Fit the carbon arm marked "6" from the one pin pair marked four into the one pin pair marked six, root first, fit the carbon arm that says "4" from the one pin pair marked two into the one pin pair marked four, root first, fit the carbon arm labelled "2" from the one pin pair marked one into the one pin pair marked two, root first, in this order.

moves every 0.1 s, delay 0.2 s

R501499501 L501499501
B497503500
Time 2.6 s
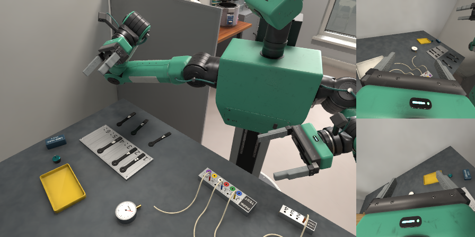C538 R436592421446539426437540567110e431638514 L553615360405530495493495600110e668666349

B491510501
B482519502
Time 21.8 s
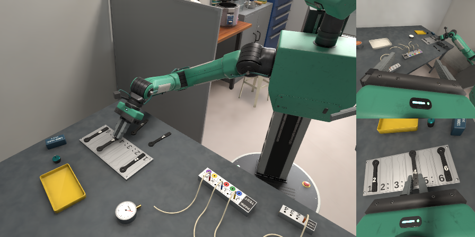C538 R439673440454572448426500567015e504666545 L613615382405530492490495599110e727666375

hold
hold
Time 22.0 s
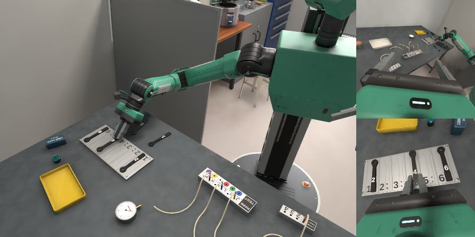C538 R439673440454572448426500567015e504667545 L613615382405530492490495599110e727666375

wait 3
R501500501
R501502501
R502501500
hold
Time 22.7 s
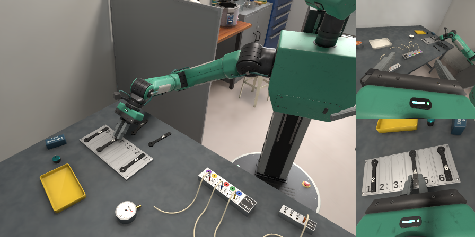C538 R439673440454572448426500567015e504667545 L613615382405530492490495599110e727666375

R501499500
hold
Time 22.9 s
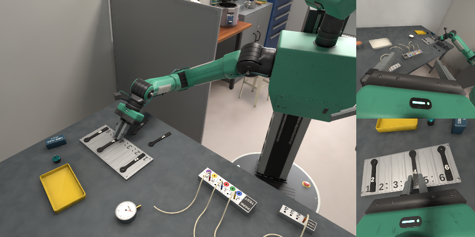C538 R439674440453572448426500567015e504667545 L613615382405530492490495599110e727666375

R500499501
hold
R501499501
R502500501
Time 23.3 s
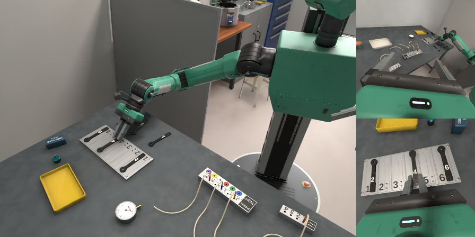C538 R439674440454572448426500567015e504667545 L613615382405530492490495599110e727666375

hold
R501500500
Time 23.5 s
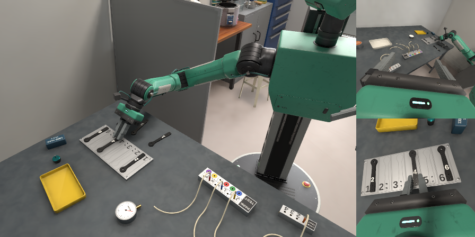C538 R439674440454572448426500567015e504667545 L613615382405530492490495599110e727666375

R501500500
hold
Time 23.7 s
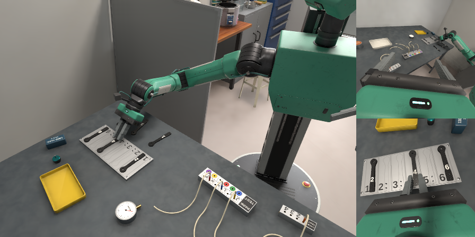C538 R439674440453572448426500567015e505667545 L613615382405530492490495599110e727666375

hold
R501501501
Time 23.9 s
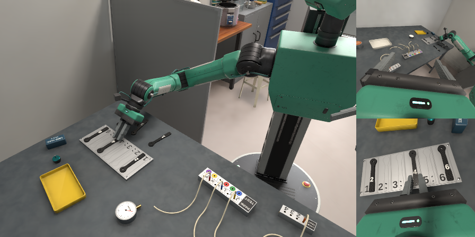C538 R439675440454572448426500567015e505667545 L613615382405530492490495599110e727666375

R501502501
R501501501
hold
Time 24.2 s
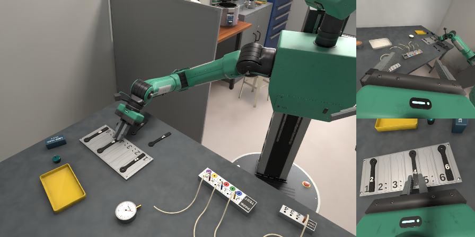C538 R439675440454572448426500567015e505667545 L613615382405530492490495599110e727666375

hold
R501501500500500500517
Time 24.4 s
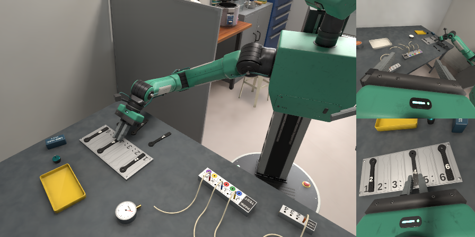C538 R439675440453572448426500567015e505668545 L613615382405530492490495599110e727666375

hold
hold
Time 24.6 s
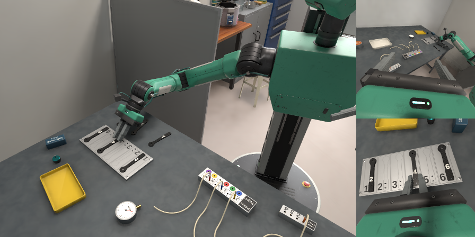C538 R439675440453572448426500567017e505668545 L613615382405530492490495599110e727666375

hold
R502497500
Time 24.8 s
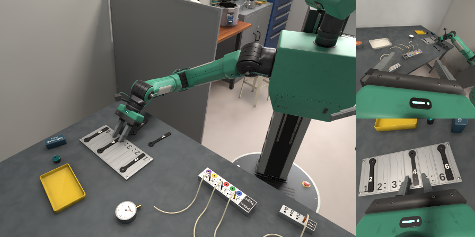C538 R439675440453572448426500567032e505668545 L613615382405530492490495599110e727666375

R502490500
R505484497
R512484491
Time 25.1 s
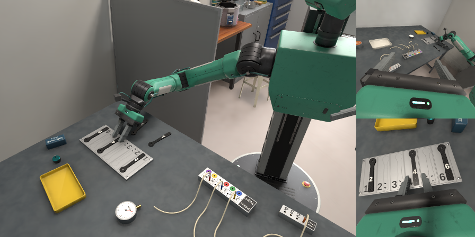C538 R439675440453572448426500567032e505668545 L613615382405530492490495599110e727666375

R521487483e489488494
R531490474
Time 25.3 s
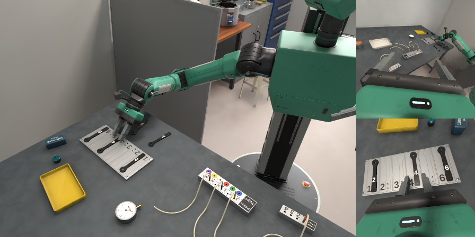C538 R440672439454572448426500567032e504667545 L613615382405530492490495599110e727666375

R537493469
R538498468501500500500
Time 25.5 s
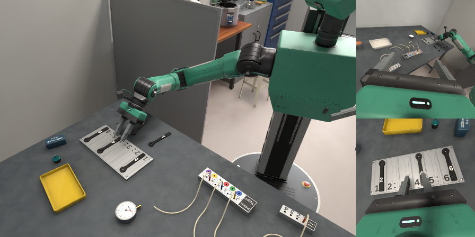C538 R444670436454572448426500567032e502664544 L613615382405530492490495599110e727666375

R534503472
R527506478
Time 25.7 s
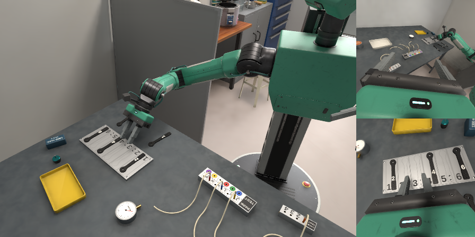C538 R452668429453572448426500567032e498662541 L613615382405530492490495599110e727666375

R519506485
R511505492
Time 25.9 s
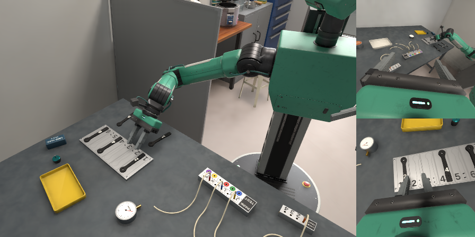C538 R460669422453572449426499567032e495659537 L613615382405530492490495599110e727666375

R506503497
hold
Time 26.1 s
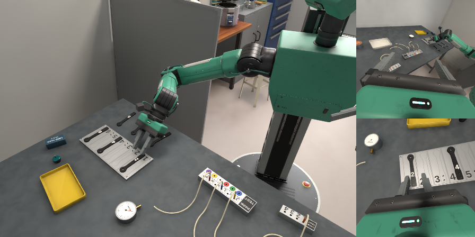C538 R464671418453572449426499567032e493657535 L613615382405530492490495599110e727666375

hold
hold
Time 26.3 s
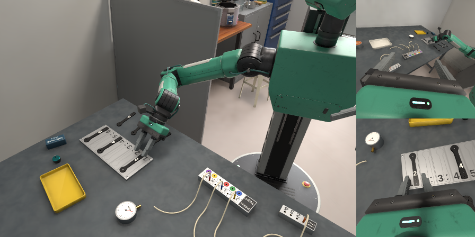C538 R465672417454572449426500567032e493658534 L613615382405530492490495599110e727666375

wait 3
R501502501
R500505501
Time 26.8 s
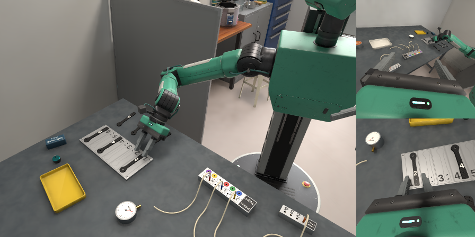C538 R465672417454572449426500567032e493658534 L613615382405530492490495599110e727666375

R500505500
R501504500
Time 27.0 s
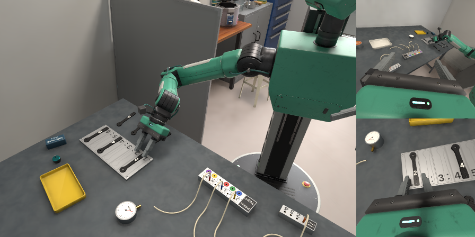C538 R465673417454573449426500567032e493658534 L613615382405530492490495599110e727666375

R501503501
R501501501
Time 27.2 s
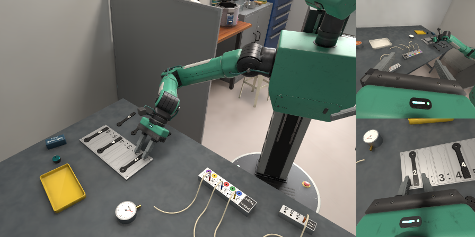C538 R465674417454573449426500567032e494659534 L613615382405530492490495599110e727666375

hold
R501499500500500500468
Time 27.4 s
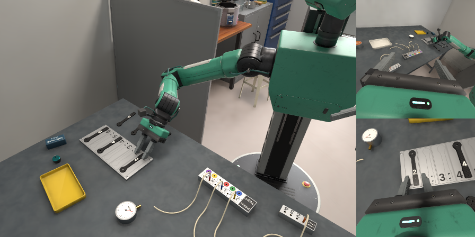C538 R465675417454572449426500567032e494659535 L613615382405530492490495599110e727666375

hold
R501498501
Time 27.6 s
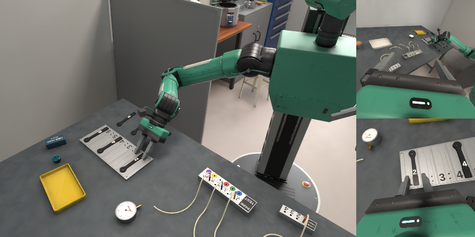C538 R465675417454572449426500567032e494659534 L613615382405530492490495599110e727666375

hold
hold
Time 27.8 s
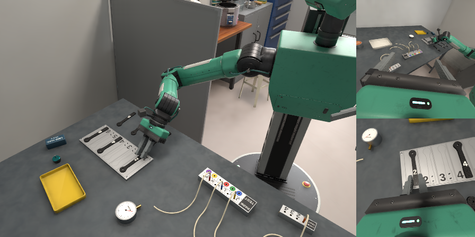C538 R465675417454573449426500567015e494659534 L613615382405530492490495599110e727666375

hold
R501497501
R501494501
R501491501
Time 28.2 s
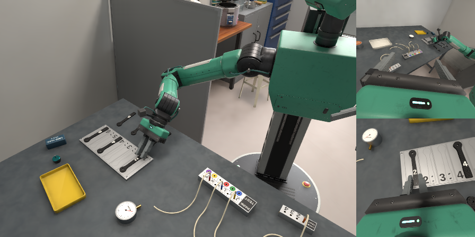C538 R465675417454573449426500567015e494659534 L613615382405530492490495599110e727666375

R500490502
R493490508
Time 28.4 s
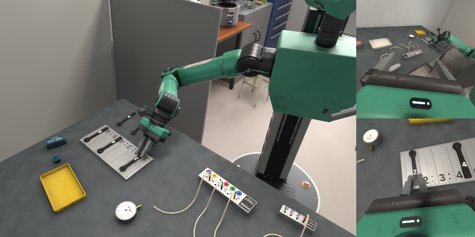C538 R465674417454573449426500567015e494659534 L613615382405530492490495599110e727666375

R485492515
R482498518
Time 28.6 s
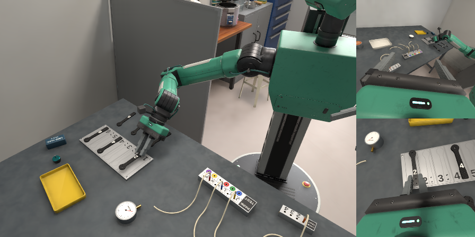C538 R464672418454572449426500567015e493658534 L613615382405530492490495599110e727666375

R483503517
R490505510
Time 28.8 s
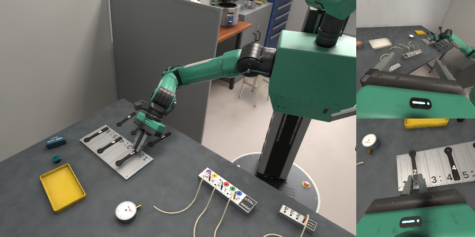C538 R460671421454573449426500567015e495659536 L613615382405530492490495599110e727666375

R498504503
hold
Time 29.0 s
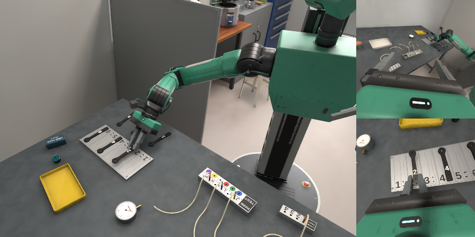C538 R457672425454573449426500567015e497661539 L613615382405530492490495599110e727666375

hold
hold
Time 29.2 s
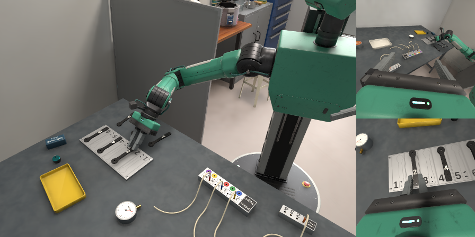C538 R456673425454573449426500567015e498662539 L613615382405530492490495599110e727666375

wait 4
R501500501
R501502500
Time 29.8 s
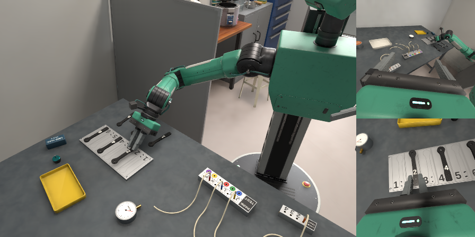C538 R457673425454573449426500567015e498662539 L613615382405530492490495599110e727666375

hold
Re499497501
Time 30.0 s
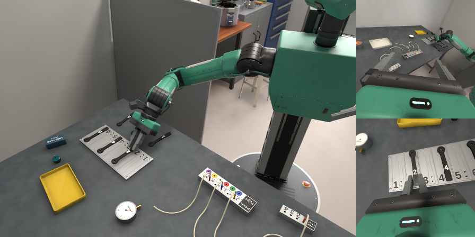C538 R457673425454573449426500567015e498662539 L613615382405530492490495599110e727666375

R501499500
hold
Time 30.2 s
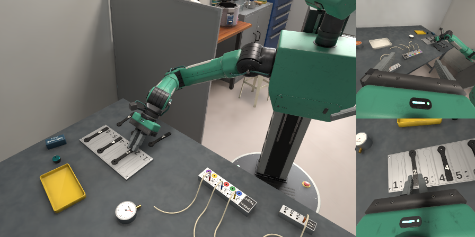C538 R456674424454573449426500567015e498662539 L613615382405530492490495599110e727666375

R500499501
R500499502
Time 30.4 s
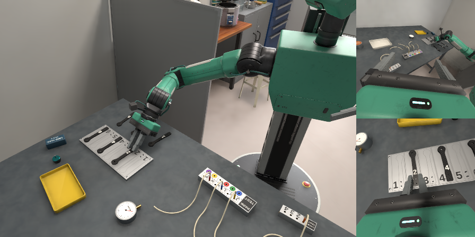C538 R456674424454573449426500567015e498661539 L613615382405530492490495599110e727666376

R501500502
R502500501
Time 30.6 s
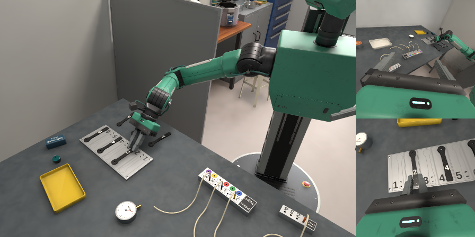C538 R456674425454573449426500567015e498661540 L613615382405530492490495599110e727666376

R501501501
R501502500
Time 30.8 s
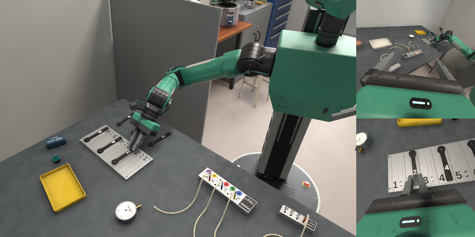C538 R456674425454572449426500567015e498661540 L613615382405530492490495599110e728666376

hold
hold
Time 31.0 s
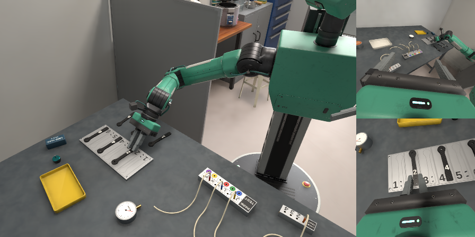C538 R456674425454572449426500567015e498661540 L613615382405530492490495599110e728666376

R501498501
hold
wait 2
